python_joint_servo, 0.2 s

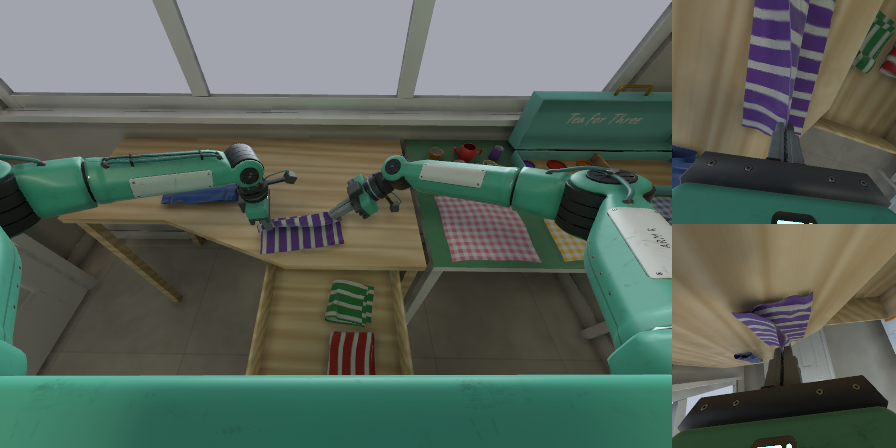R joints 75 29 -100 79 134 -43 102, 618 3 820, -12 78 -62, -99 -15 0, 2. L joints 81 41 -101 99 82 -72 -22, 582 185 816, 0 -6 -100, -99 -15 1, 2. Torso joints 617. Base. Head 0 52. Camera 131 0 1400, 61 0 -79, 0 -100 0
right.servo_j([1.304, 0.505, -1.750, 1.384, 2.339, -0.751, 1.781])
right.gripper.move(0.002)
left.servo_j([1.421, 0.710, -1.759, 1.728, 1.432, -1.253, -0.377])
left.gripper.move(0.002)
torso.move(0.617)
base.move(0.000, 0.000, 0.000)
head.move(-0.002, 0.907)

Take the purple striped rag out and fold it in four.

right.servo_j([1.299, 0.519, -1.766, 1.421, 2.315, -0.718, 1.793])
right.gripper.move(0.000)
left.servo_j([1.412, 0.716, -1.774, 1.755, 1.413, -1.237, -0.350])
left.gripper.move(0.000)
